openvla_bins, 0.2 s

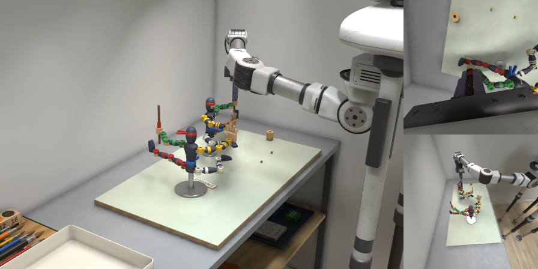R 129 -150 2070, -2 93 38, -5 38 -93, 12. Base. Camera 866, 1 -92 -38

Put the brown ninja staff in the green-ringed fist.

128 129 128 128 128 128 57 128 128 128
